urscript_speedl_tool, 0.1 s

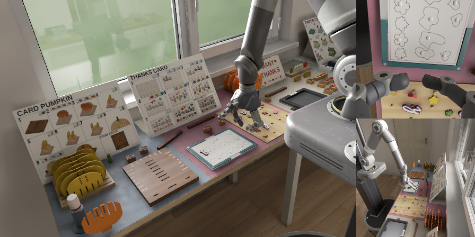R 211 634 963, -3 100 4, -58 -5 82, 19, tips 0 -22 158, 30 118 163, 0 20 161, -30 125 157. Base. Camera 701, -5 51 86, 99 10 0

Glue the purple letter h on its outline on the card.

speedl(in_tool([-0.202, -0.060, -0.002, 0.05, 0.06, -1.38]), a=5)
rq_move(223)
set_thumb([0.000, 0.000, 0.000])
set_index([0.000, 0.000, 0.000])
set_middle([0.000, 0.000, 0.000])
set_ring([0.000, 0.000, 0.000])
set_base([0.000, 0.000, 0.00])
